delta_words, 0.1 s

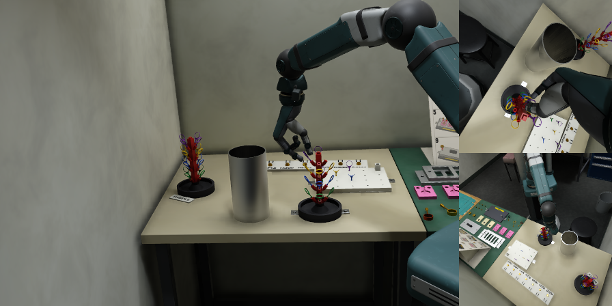R 155 481 1292, 54 82 -17, -77 57 30, 5, tips 15 33 124, 15 61 125, 7 43 74. Base. Camera 653, -3 34 94, 100 8 0

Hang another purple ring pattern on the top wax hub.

R left 2 up 4 away 1 ccw 1 close 1t500500500i500500500m500500500 B500500500
